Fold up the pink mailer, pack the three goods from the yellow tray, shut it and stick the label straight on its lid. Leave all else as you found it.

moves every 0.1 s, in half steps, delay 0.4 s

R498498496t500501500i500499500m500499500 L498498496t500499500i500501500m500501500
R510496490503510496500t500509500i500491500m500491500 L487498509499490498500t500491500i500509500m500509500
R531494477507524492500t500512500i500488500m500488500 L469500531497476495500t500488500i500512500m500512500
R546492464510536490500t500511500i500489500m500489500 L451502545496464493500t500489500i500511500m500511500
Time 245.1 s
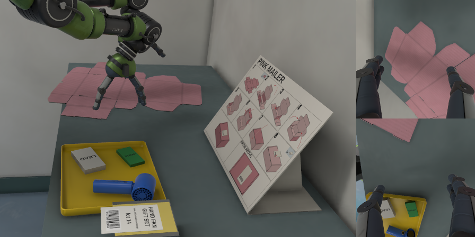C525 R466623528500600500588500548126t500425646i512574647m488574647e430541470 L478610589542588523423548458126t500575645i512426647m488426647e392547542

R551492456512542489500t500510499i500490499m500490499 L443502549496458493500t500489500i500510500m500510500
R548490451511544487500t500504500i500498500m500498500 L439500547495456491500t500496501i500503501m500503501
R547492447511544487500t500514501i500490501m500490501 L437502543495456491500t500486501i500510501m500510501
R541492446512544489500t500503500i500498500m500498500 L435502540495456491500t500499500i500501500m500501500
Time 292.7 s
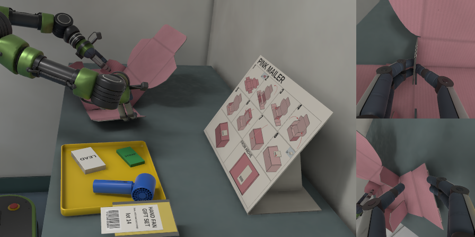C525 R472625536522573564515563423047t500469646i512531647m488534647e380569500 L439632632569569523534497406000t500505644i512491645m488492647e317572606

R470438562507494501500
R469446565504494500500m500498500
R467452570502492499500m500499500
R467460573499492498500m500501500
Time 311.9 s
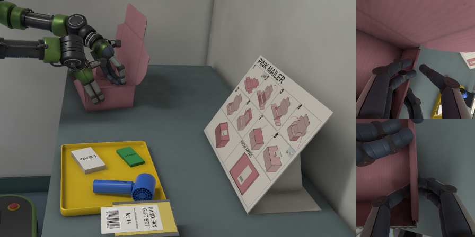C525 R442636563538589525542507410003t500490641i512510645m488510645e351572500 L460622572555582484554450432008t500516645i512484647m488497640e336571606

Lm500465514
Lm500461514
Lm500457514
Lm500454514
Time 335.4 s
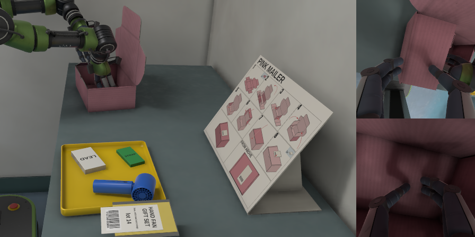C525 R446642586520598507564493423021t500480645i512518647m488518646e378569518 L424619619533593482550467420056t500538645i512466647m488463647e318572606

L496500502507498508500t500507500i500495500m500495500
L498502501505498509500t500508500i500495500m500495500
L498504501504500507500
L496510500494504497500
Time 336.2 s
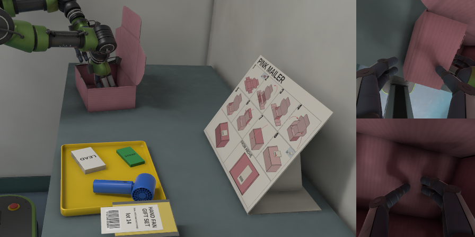C525 R446642587520598507564493423021t500480645i512518647m488518646e378569518 L422620620526596487554474420079t500551645i512455647m488455647e320572606

L501516490492510486500t500495500i500505500m500505500
L504514486500510491500t500495500
Rt500502500 L504514486503508494500t500495500i500505500m500505500
L502518487512506496500t500495500i500504500m500504500
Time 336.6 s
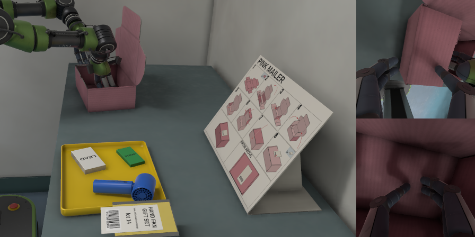C525 R446642587520598508564493423020t500481646i512518647m488518646e378569518 L421623619536589473544458421074t500549645i512457647m488457647e319572606

L503522489520502498500t500495500i500505500m500505500
L501528490530498504500t500495500i500504500m500505500
Rt500502500 L501530490537496505500t500491500i500505500m500505500
L501530493542496507500t500497500i500502499m500502499
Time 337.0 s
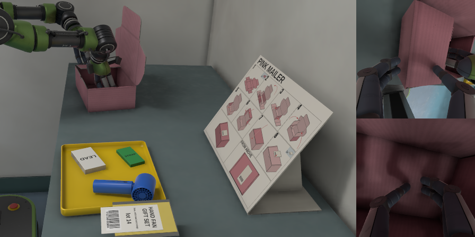C525 R446642587520598508564493423020t500481646i512518647m488518646e378569518 L422626618540587470537455418064t500544645i512462647m488462647e320572606

L501528493544496506500t500495500i500504499m500504499
L500524496542496507500t500495499i500506499m500506499
Rt500503500 L500522496540498506500
L501520497540496506500t500495500i500504500m500504500
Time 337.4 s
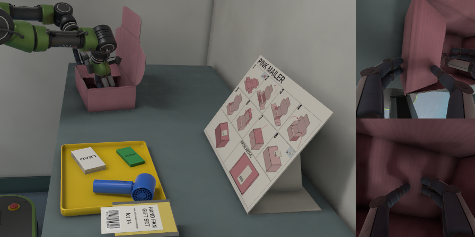C525 R446642586520598507564493423021t500480646i512518647m488518646e378569518 L422630617538591486538470413054t500538645i512467647m488467647e317572605

L501520497541494508500t500496500i500504500m500504500
L500518500541490508500t500496500m500504500
L501516502538490507500t500496500i500504500m500504500
L500508504521496500500m500504500
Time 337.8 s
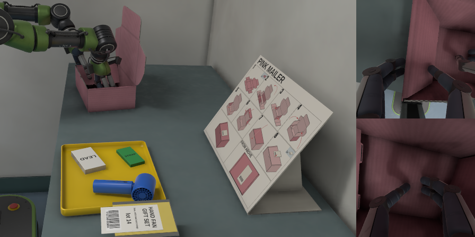C525 R446642586520598508564493423021t500480646i512518647m488518646e378568518 L422635617535593513541497409043t500533644i512472646m488472646e313571605

Rt500503499 L498502505502502495500t500496500i500503500
L496498509487508493500i500503500m500503500
L494496510482510492500t500496500i500503500m500503500
L494494510479512491500
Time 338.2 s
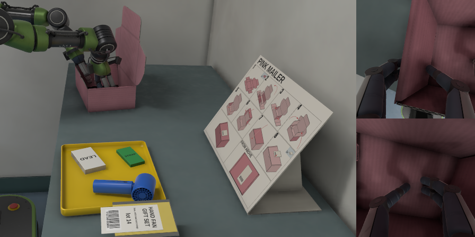C525 R446642586520598508564493423021t500480646i512518647m488518646e378569518 L422637617531589534545517412035t500529644i512476646m488476646e312571607

L494492510479512491500t500495500i500502500m500502500
Rt500502501 L494492510479512491500t500494499i500502500m500502500
L496492509479510491500i500502500m500502500
L497494506482508492500t500494499i500503500m500503500
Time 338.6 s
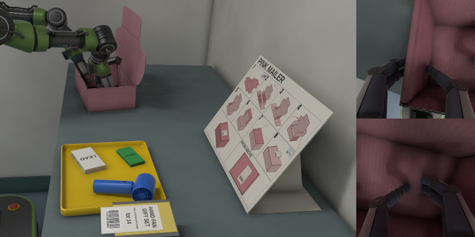C525 R446642586520598507564493423020t500481645i512518647m488518646e378569518 L421637619535590525542509410033t500529645i512479646m488479646e311571606

L498494505487506493500t500493498i500503499m500503499
L499496503t500492498i500504499m500504499
Rt500502501 Lt500491498i500504499m500504499
Lt500491498i500504499m500504499
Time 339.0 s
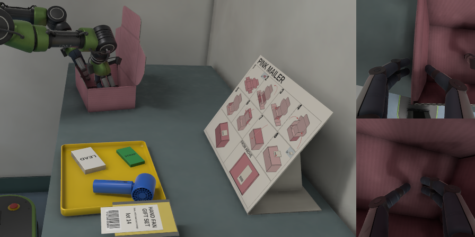C525 R446642586520598507564493423020t500481645i512518647m488518646e378569518 L420636620541590512536496407029t500527645i512481646m488481646e310571604

R500500500500500500500 L500500500t500490498i500504499m500504499
L500500500t500490497i500504499m500504499
Lt500489497i500504499m500504499
Rt500501500 Lt500489497i500506499m500506499
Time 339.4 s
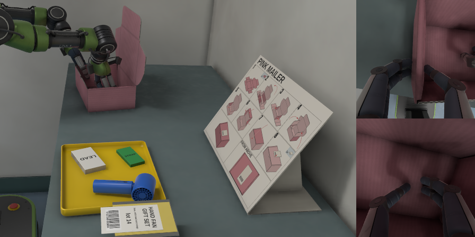C525 R446642586520598507564493423020t500481645i512518647m488518646e378569518 L420635620544590507534491406021t500524645i512485645m488485645e311571603

Li500507498m500507498
R496502497 Lt500488496i500508497m500508497
R495508496 L496496502494504497500t500486496i500509497m500509497
R495516491496500497500t500500499 L495494503487506493500t500486495m500510497
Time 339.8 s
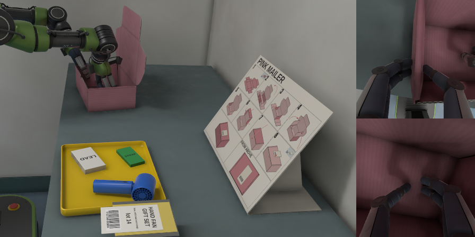C525 R446642586520598508564493423019t500482646i512518647m488518646e378569518 L421636620544590507534491406018t500521644i512486645m488486645e311571603

R495518491 L496492505486508492500t500485495i500510497
R495518491t500499500 L497492504487506493500t500483493i500510496m500510496
Lt500482493i500511496m500511496
L499492503496502497500t500481492
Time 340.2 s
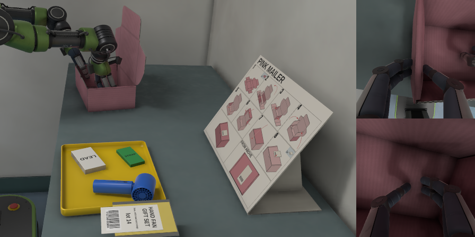C525 R446642586520598508564493423019t500482646i512518647m488518646e378569518 L420635620544589505533489406017t500521645i512487645m488487645e311571603

L498492501499502498500t500480492i500512495m500512495
Lt500479491
Lt500478491i500513495m500512495
Lt500477490m500513494
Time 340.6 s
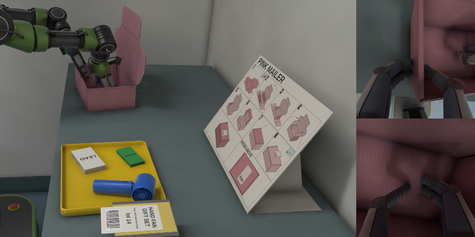C525 R446642586521598507564492423020t500481645i512518647m488518646e378569518 L420635621547588498529482406016t500522645i512488645m488488645e312571603

Rt500499502 L500492500494500497500
L500490500487500493500t500476490i500514494m500514494
L501490502487500493500t500475489i500515493m500515493
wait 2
Rt500498502
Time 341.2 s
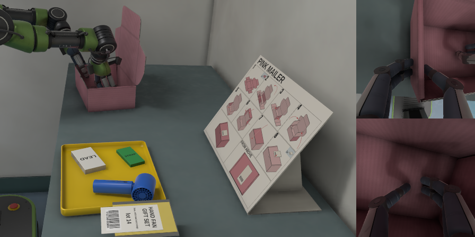C525 R446642586521598507564492423020t500481645i512518647m488518646e378569518 L420635620548588497529481406015t500521645i512489645m488489645e312571603

hold
Li500516493m500516493
hold
L502490499497502499500
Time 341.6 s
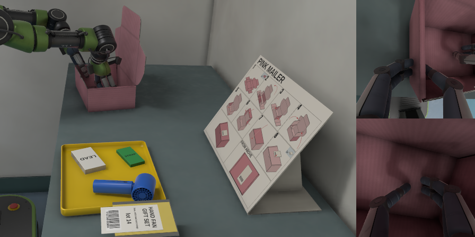C525 R446642586521598507564492423020t500481645i512518647m488518646e378569518 L420635621549587492529475407015t500521645i512489645m488488645e313571603

L503488501491502496500
Rt500497501 L501488502485500494500
L501488502487500493500
hold
Rt500497502
hold
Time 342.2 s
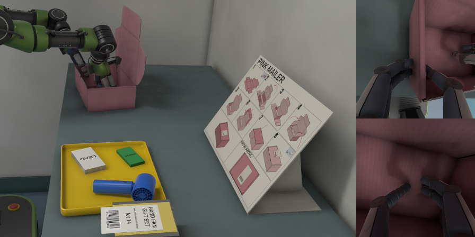C525 R446642586521598508564492423019t500481646i512518647m488518646e378569518 L420635621549586491528474408014t500520645i512489645m488488645e313571603

Rt500496502
hold
hold
Lm500517492
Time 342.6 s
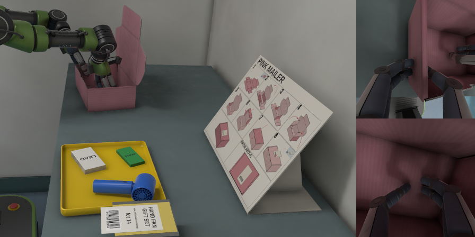C525 R446642586521598508564492423020t500481645i512518647m488518646e378569518 L420634621551585487527469409013t500520645i512489645m488488645e314571603

Rt500496503
hold
L499494498496500497500
L497492499491500496500
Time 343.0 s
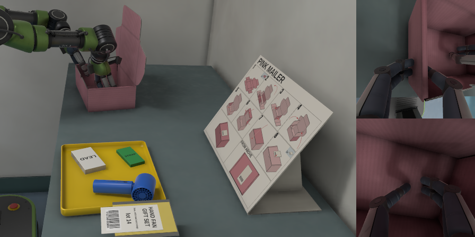C525 R446642586521597508564492423020t500481645i512518647m488518646e378569518 L420634621551585487527469409013t500519645i512489645m488488645e314571603

Rt500495502 L498492501485500492500
hold
L500492500491500496500
hold
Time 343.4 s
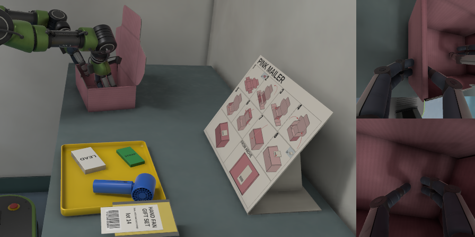C525 R446642586521597508564492423020t500481646i512518647m488518646e378569518 L420634621552585486527469409013t500519645i512489645m488488645e314571603

Rt500494502
hold
hold
hold
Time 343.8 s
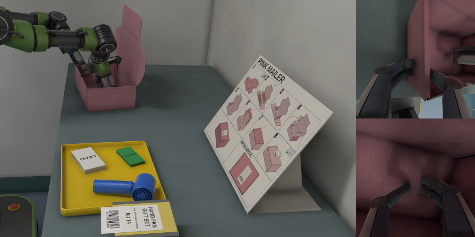C525 R446642586521598508564492423020t500481645i512518647m488518646e378569518 L420634621554582481526462411011t500518645i512490645m488488645e315571603

hold
L497492499491500496500
Rt500494503 L498492501485500492500
hold
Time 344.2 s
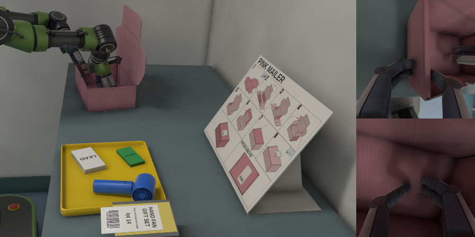C525 R446642586521597508564492423020t500481645i512518647m488518646e378569518 L420634621554582481526462411011t500517644i512490645m488488645e315571603

hold
Rt500493503 L499492498t500480490m500518492
hold
hold
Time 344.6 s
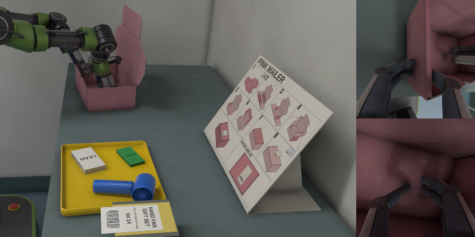C525 R446642586521597508564492423020t500481645i512518647m488518646e378569518 L420634621556580477525457413010t500517644i512491644m488488645e316572603

L499492498488500495500
L498492501483500493500
Rt500492503 L498492501485500492500
Lm500520491
hold
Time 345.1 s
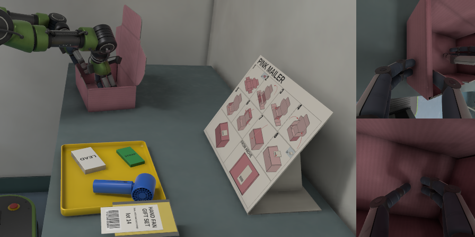C525 R446642586521597508564492423020t500481645i512518647m488518646e378569518 L420634621556579476525456414009t500516644i512491644m488488645e316572603

hold
R501484497500504500500t500496502i500499500 L500494496506498503500
R505450502504510500500t500503499i500497499m500498499 L502498495518496508500
R503430514516516500500t500508497i500494498m500495498 L500502491527496513500
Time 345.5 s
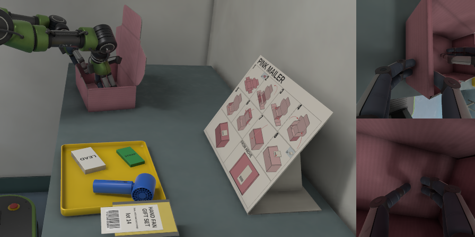C525 R446642586521598508564492423020t500481645i512518647m488518646e378569518 L420633621558577472524451416009t500515644i512491644m488487645e317572604

R499430523525524500500t500510496i500493498m500494498 L495508491530496513500t500480490i500515493m500520491
R493444529531528499500i500495499 L496506493532496512500t500484493i500514494m500516493
R491454530534530500500t500496502i500503502m500504502 L497508495533496514500t500488495i500510496m500514494
R492458532534530500500t500495503i500504502m500503502 L499508494533496514500t500485494i500512495m500516493
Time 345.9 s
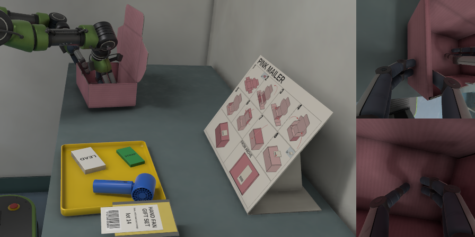C525 R447637586521597509561494421019t500481646i512517646m488517646e377569517 L421633621555581478527458413005t500514643i512492644m488490644e316572603

R492460532535530502500 L502508495533496514500t500489496i500509496m500513494
R493460533533530502500 L502504495523496508500
R491462537533530502500 L501504497512498505500t500489496i500511495m500514494
R488462550533530502500 Lt500486495i500513494m500516493
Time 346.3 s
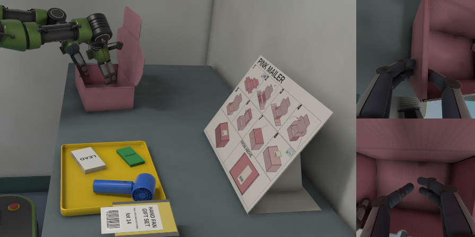C525 R446627592524594524545511411013t500485645i512514646m488516646e371571513 L420635620547588499532481407005t500514643i512492644m488491645e311571603

R483462566534528504500 Lt500484493i500515493m500518491
R479466587529524507500 Lt500483492i500516492
R475474605524518510500 Li500517492m500519490
R473482610517514511500
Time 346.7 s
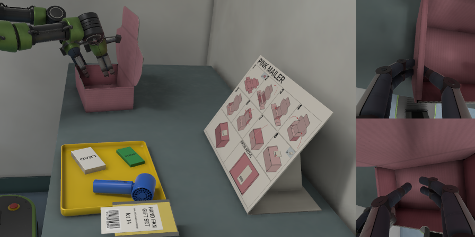C525 R445620600528588538528530409015t500483646i512515647m488516646e366571510 L420635620544589509534492406004t500513643i512492644m488491645e310571603

R474490603515510510500
R476504581510506506500
R480516556
R487516530
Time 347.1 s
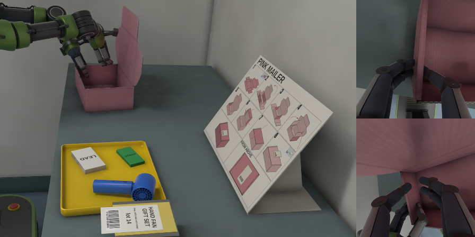C525 R441615617529583547515545412015t500483646i512515647m488516646e368571513 L420635620544590509534493406004t500513643i512492644m488491645e310571603

hold
hold
hold
hold
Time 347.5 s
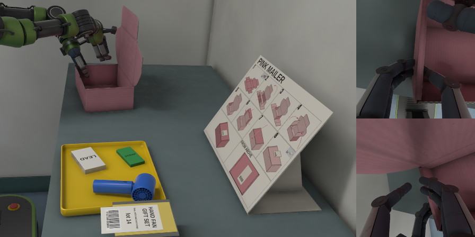C525 R438617628528582549511548413015t500483646i512515647m488516646e370570519 L420635620544590509534492406003t500513643i512492644m488491645e310571603

hold
R501498497 Lt500484493i500518491m500520489
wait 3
R499506494500504500500 L499508498
R501514490500506500500 L499510498
R501520490500506500500
R501520493 L499510498
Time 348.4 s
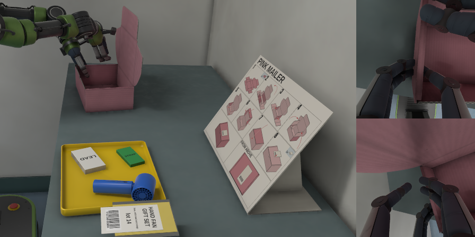C525 R438617629528582550511549413015t500483646i512515647m488516646e371570519 L420635620544590509534492406003t500513643i512492644m488492645e310571603

R500520496
R499520498
R499522498
R499526498
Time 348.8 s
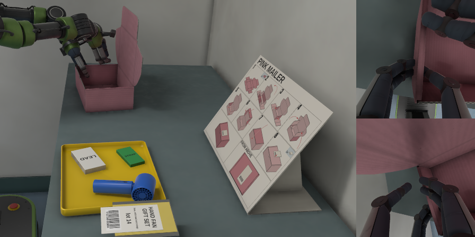C525 R438619627529582549509549413015t500483646i512515647m488516646e370570518 L420635620544589509534492406003t500513643i512492644m488492645e310571603

R499530498m500506504
R500532500m500510506 L501510497
R500534500m500514508 Lt500485495m500521489
R500536500m500519509
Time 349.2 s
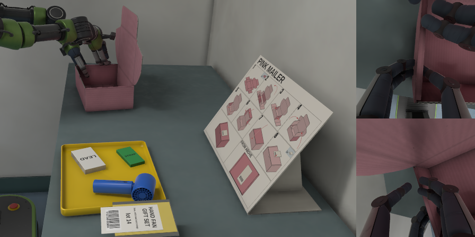C525 R438621627530582549508549413012t500483646i512515647m488508643e370570518 L420635620544589509534493406003t500512643i512492644m488492645e310571603

Rm500524511
Rm500530512 Lt500486494i500520490m500521488
Rm500535513
Rm500539513
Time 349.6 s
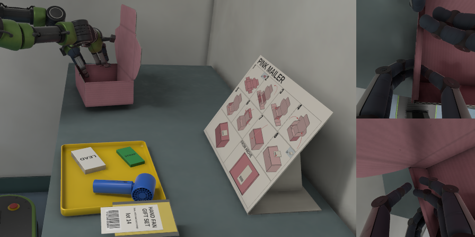C525 R438623626530582549508549413007t500483646i512515647m488499639e370570518 L420635621544589509535493406003t500512643i512491645m488491645e310571603

Rm500543513
Rm500546513
Rm500548513
R500532500m500550512
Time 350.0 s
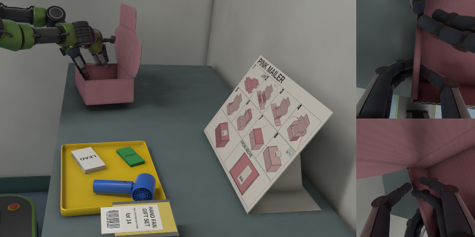C525 R438624626529582550508549413006t500483646i512515647m488498638e370570518 L420635621544589509535493406003t500511643i512491645m488491645e310571603

R500538500m500551511
R501544497m500553511
R501546497m500555510
Rm500557510
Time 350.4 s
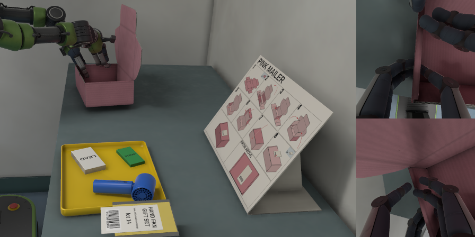C525 R439623626529582550508550414008t500483646i512515647m488501640e370570518 L420635621544589509534493406003t500512643i512491645m488491645e310571603

Rm500558510
Rm500560511
Rm500560511
hold
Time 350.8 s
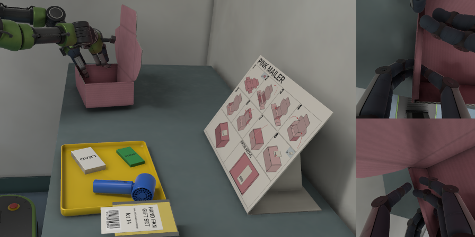C525 R439624626529581550508550414007t500483646i512515647m488500638e371570518 L420635621544589510534493406003t500512643i512491645m488491645e310571603

hold
R497520504 L501508497t500493497i500511495m500512494
R497496506 L501506497t500499500i500501500m500501500
R496478509497500499500 L501504497t500501500i500498500m500498500
R496466502 L500502500t500501499i500496500m500497500
R507460467496498497500 L498500501t500502499i500495500m500496500
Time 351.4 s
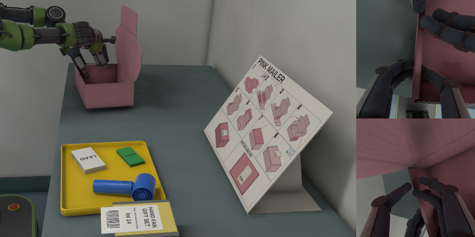C525 R439624626529581550508550414007t500483646i512515647m488500638e371570518 L420635621544589510534493406003t500512643i512491645m488491645e310571603

R516458425493496495500m500521501 L497496499t500507500i500491501m500490501
R524460394491492491500m500474499 Lt500510501i500491501m500490501
R523474378487490489500t500500499i500500499m500489500 Lt500508502i500492502m500492501
R522488386485492490500t500509496i500494497m500509498 Lt500503502
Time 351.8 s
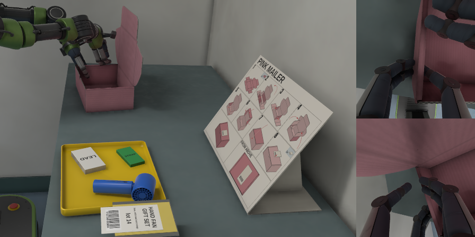C525 R439618627529582549508549413028t500483646i512515647m488542651e369571517 L420636620544590509534492406009t500515643i512489644m488489645e310571603

R521494404486494492500t500495500i500505500m500495498 L499496498i500497501
R519498430490498494500t500494501m500478497 L498472496506500503500m500498500
R514500451t500491501i500508501m500498499 L499442494512498505500
R511500467496504500500t500494501i500506501m500499499 L499414494513500507500
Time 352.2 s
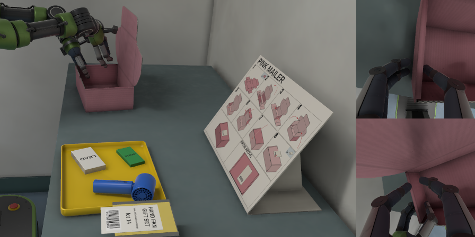C525 R443612609531584545514543411026t500484645i512515646m488538650e364572508 L420635620544590508534492406027t500524645i512480646m488479646e310571603

R510498472t500494500i500506500m500495498 L495400498508500507500t500501500i500498500
R508500477496504502500t500495500i500505500 L483400511
R509500479498504501500t500494500i500506500m500494499 L470408525502502499500t500503500i500497500m500497501
R509500484498504501500 L461432537503502494500
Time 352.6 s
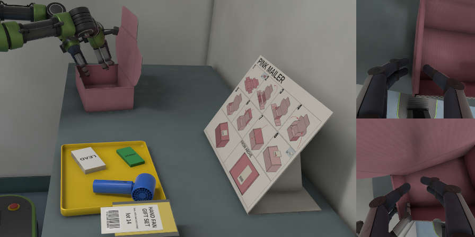C525 R446612598533585542517538409028t500480645i512519646m488530649e362572506 L420631620542590511534496406028t500524646i512478647m488478646e309571603

R509498484498506501500t500496500i500504500m500503500 L455454543502502492500t500504500i500496500m500496500
R508498482498506501500t500496500i500504500m500504500 L453470544502502492500m500496500
R508498482498506501500t500496500i500504500 L455476543502502492500t500503500i500497500
R509500479498506501500t500496500i500505500m500504500 L455480543503502494500t500504500i500496500m500496500
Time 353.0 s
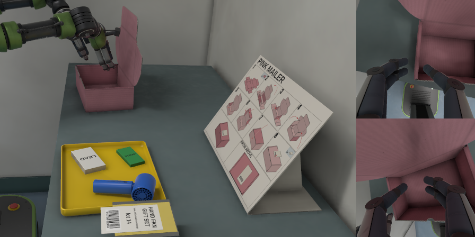C525 R448612593533586539514537408037t500473645i512526647m488527647e361572505 L417612622540590514534500406032t500525646i512476647m488476647e307570602

R513500477499506503500t500496500m500504500 L458480541503502494500
R515500469497508504500t500495500i500505500m500505500 L470486528
R519498460496510505500
R531498435495518507500
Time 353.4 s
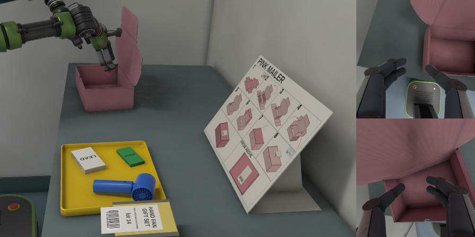C525 R449612590533586537511536407045t500469645i512530647m488530647e361572505 L410607629545588515533499405039t500529646i512473647m488473647e304569598

R540498410493526508500
R546496391492532511500
R545496382492534511500
R543496379492536514500
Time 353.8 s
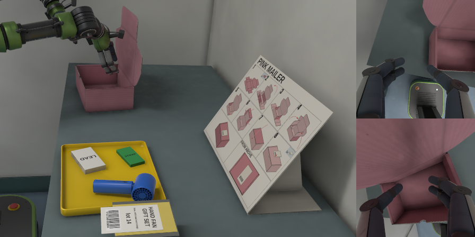C525 R453612584533588534505534406055t500463645i512535647m488535647e361572505 L405604635547587515532499405045t500532646i512469647m488470647e303569594

R541498378492536514500
R542500380492536515500
R546502379492536515500
R550504382492538518500
